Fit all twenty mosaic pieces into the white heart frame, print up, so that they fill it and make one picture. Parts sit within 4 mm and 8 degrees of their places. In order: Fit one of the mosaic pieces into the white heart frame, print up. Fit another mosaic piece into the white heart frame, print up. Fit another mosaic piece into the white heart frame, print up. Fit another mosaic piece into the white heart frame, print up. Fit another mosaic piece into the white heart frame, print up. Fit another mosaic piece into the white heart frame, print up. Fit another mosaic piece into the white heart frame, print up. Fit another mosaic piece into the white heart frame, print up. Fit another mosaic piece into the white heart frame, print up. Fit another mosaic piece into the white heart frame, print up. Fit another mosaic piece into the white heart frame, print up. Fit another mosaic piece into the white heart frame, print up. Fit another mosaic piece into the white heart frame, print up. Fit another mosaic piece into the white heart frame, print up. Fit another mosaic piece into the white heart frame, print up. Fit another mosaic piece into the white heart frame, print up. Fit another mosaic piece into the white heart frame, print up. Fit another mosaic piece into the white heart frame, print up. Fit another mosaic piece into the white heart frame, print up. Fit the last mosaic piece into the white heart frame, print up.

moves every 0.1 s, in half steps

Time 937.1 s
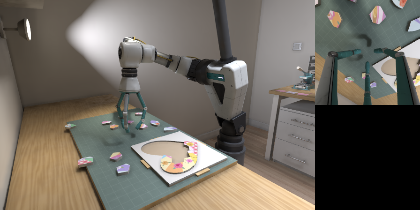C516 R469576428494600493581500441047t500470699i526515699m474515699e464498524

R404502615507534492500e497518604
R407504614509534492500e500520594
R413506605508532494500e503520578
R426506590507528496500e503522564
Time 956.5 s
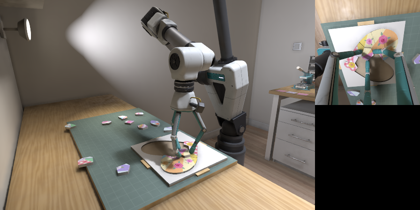C516 R518582391499600499400499507038t500475700i523513699m478513699e499473474

Rt500498500
Rt500498500i501500500
Rm499500500
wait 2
R502494499
R502488501
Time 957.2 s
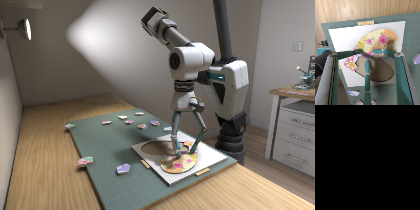C516 R518582391499600499400499507043t500472700i524513699m476514699e499473474

R493480508
R481474519500502500500
R456472541501504498500
R431472562501508498500
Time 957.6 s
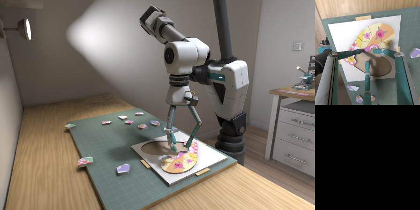C516 R514578395500600499400500508043t500472700i524513699m476514699e497471478

R409480585500510500500e452486588
R400486595500510500500e453486599
R396494600502512501500e454492601
R394496599502512501500e454500601
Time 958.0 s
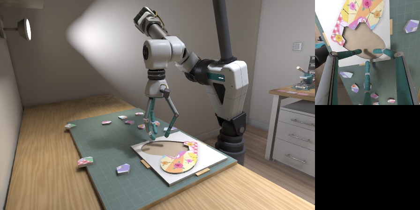C516 R496576412500600499401500515043t500472700i524513699m476514699e488468495

R392498599502512501500e456506602
R392498599502512501500e461510601
R394498599502512501500e465514600
R394500599502512501500e471516596
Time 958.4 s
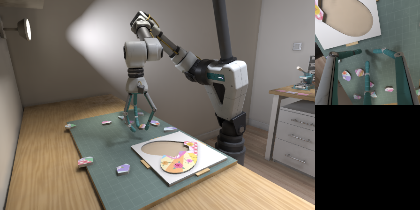C516 R477576430500600499403501522043t500472700i524513699m476514699e482469514

R394498599502510501500e460538603
R394498599502510501500e460548605
R392500599501512502500e468548599
R392500599501512502500e477544589
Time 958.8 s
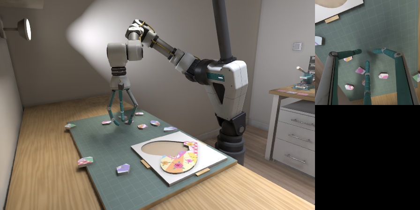C516 R460576446501600499404501528043t500472700i524513699m476514699e476476532

R395502597501512502500e474558590
R395504596502512501500
R403508590502510501500
R417506579502510501500
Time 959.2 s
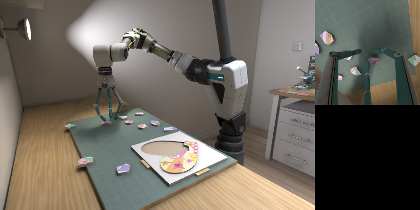C516 R439577465501600500406501535043t500472700i524513699m476514699e473485547

R443504556
R467504532
R486502512
R497500503
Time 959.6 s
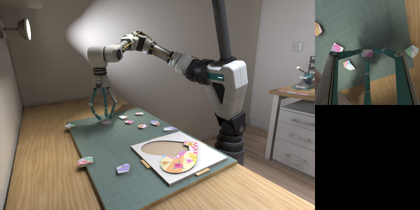C516 R433578471501600500407501537043t500472700i524513699m476514699e472488552

hold
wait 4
R503494497
hold
hold
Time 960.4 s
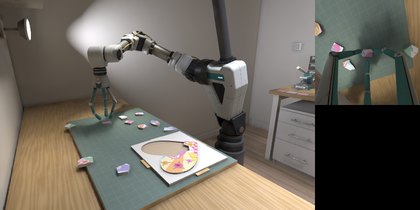C516 R433578471500600500407500537043t500472700i524513699m476514699e472488552

hold
hold
R502508499
R504520499e495508496
R504530501e494510498
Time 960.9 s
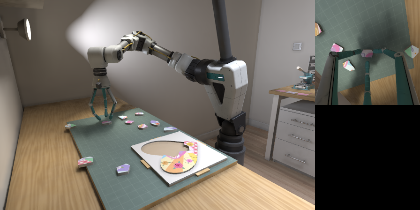C516 R433579470500600500407500537043t500472700i524513699m476514699e472488552

R502530501
R502526499
R502520499
R502512499
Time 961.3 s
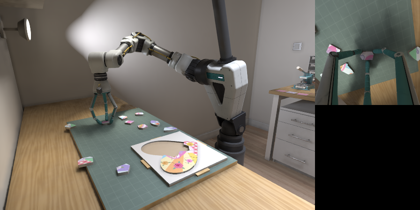C516 R433585471500600500407500537043t500472700i524513699m476514699e471490551

hold
hold
hold
Rt500505500i496498500m504498500
hold
